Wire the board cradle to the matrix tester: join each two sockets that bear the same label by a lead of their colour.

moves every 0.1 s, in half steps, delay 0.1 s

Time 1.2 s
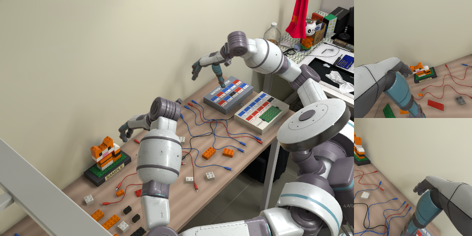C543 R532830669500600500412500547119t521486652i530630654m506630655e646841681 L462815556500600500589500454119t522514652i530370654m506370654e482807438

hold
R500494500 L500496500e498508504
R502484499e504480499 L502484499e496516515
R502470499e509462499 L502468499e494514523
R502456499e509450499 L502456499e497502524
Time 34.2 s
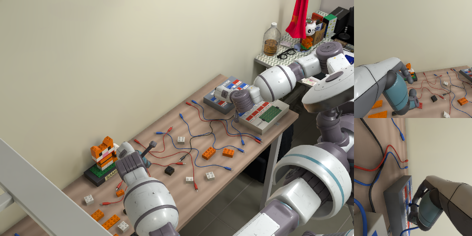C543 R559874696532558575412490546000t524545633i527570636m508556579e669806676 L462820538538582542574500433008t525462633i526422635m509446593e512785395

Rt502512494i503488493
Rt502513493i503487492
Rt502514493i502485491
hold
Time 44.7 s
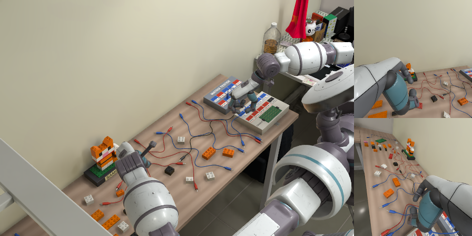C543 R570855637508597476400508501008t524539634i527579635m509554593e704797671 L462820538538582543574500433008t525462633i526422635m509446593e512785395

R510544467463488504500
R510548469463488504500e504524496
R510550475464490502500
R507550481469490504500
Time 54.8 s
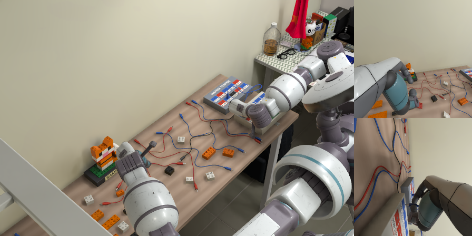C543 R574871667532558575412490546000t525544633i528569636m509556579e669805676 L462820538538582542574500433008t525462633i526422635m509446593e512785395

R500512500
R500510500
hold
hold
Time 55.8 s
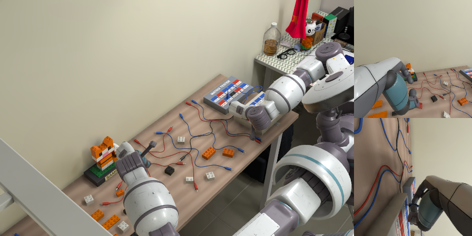C543 R574873667532558575412490546000t525544633i527569636m509556579e669806676 L462820538538582542574500433008t525462633i526422635m509446593e512785395

R501510501t502510495i502491495
R501508501t502511494i502489494
R500508500t502513494i502488493
Rt503514493i503486492
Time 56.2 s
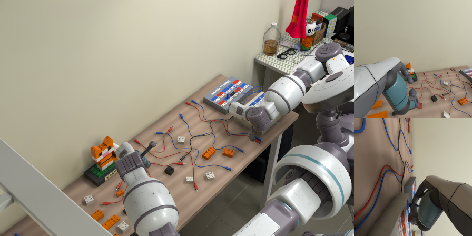C543 R574874667532558575412490546000t525544633i527569636m509556579e669807676 L462820538538582542574500433008t525462633i526422635m509446593e512785395

Rt503515492i503485491
hold
Ri500484490
Ri500484490
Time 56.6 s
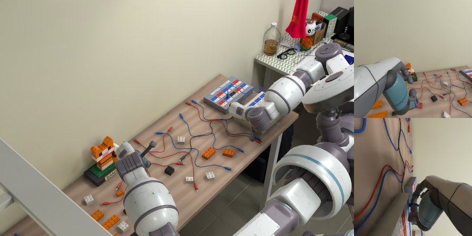C543 R574875667532558575412490546000t524545633i530569636m509556579e669807676 L462820538538582542574500433008t525462633i526422635m509446593e512785395

hold
hold
hold
hold
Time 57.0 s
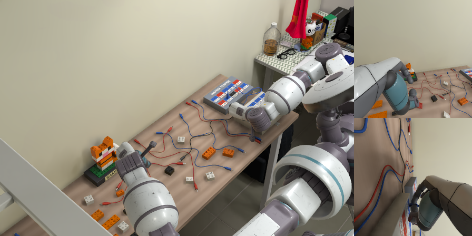C543 R574875667532558575412490546000t524545633i528569636m509556579e669807676 L462820538538582542574500433008t525462633i526422635m509446593e512785395

R501506501
R503510500
R503514500e497500500
R503518500
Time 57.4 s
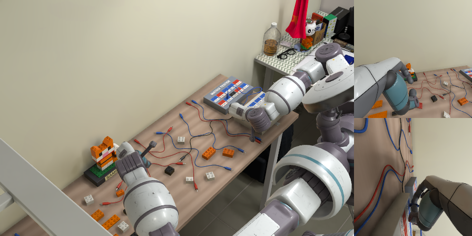C543 R574876667532558575412490546000t524545633i528569636m509556579e668807676 L462820538538582543574500433008t525462633i526422635m509446593e512785395

R503518500
R504520502
R504520502
Rt503514493
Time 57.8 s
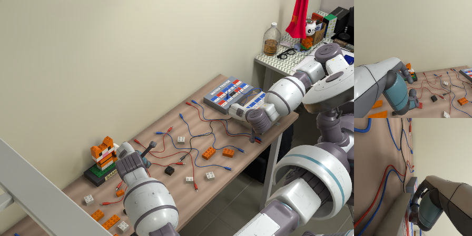C543 R574877667532558575412489546000t523545632i528570637m509556579e668808676 L462820537538582543574500433008t525462633i526422635m509446593e512785395

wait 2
R503506500
R501496501t503511495i502487493
Rt501503499i501495498
R500496500t499500500i499500500
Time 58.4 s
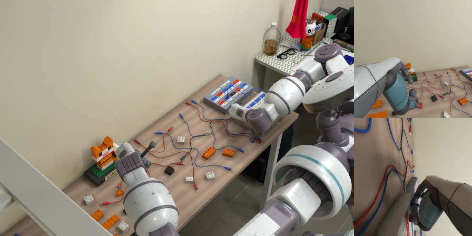C543 R574877667532558575412490546000t523545632i529570637m509556579e669808676 L462820538538582542574500433008t525462633i526422635m509446593e512785395

Rt499499500i499501500
hold
Rt500498499i500501499
Rt500496500i500503500
Rt500493500i499508499m500499504
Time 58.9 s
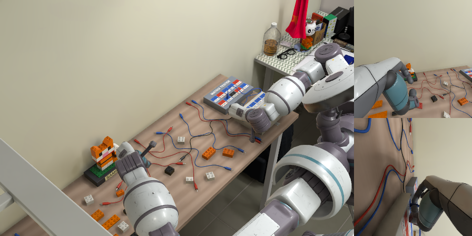C543 R574876667532558575412490546000t523543632i528572637m509556579e668807676 L462820538538582542574500433008t525462633i526422635m509446593e512785395

Rt501495501i499507499m500500507
Rt501498501i499503499m500500507
Rt501501501m500500507
Ri500499500m500499506
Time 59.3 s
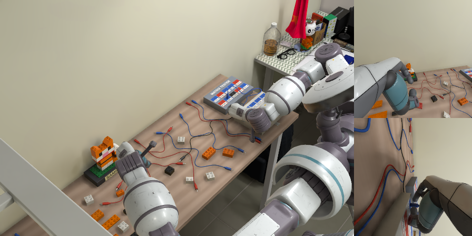C543 R574876667532558575412490546008t523538633i526578636m509555586e668807676 L462820538538582542574500433008t525462633i526422635m509446593e512785395

Rm500499505
hold
Rm500500502
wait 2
R500496500 L504504510500496500500t500502500i500497500
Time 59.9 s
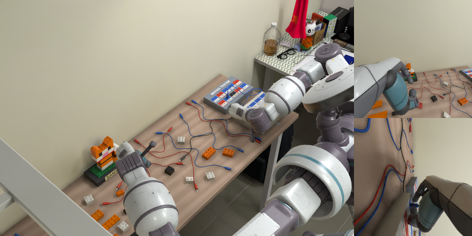C543 R574876667532558575412490546006t524539633i527578636m509554593e668807676 L462820538538582542574500433008t525462633i526422635m509446593e512785395

R500490497 L509510525500494500500
R499482496 L517518546500488500500
R496476493e494486503 L523524565501484499500
R494472487e489486502 L527526581503480500500e465578548
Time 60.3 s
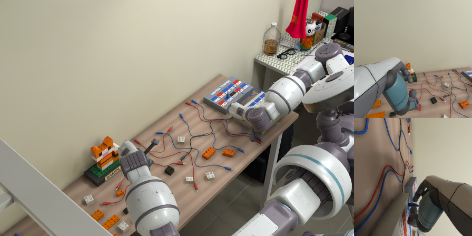C543 R574873666532558575412490546006t524539633i527578636m509554593e668806676 L464823545536582545578500438011t524464633i526419635m509446593e508794399

R490470480e482488500 L531526588501480501500e457584560
R489464472500500500500e473490500 L533526594501478501500
R488456468e472488501 L534528598501476501500
R487448471496500504500e483480502 L536526600503476500500
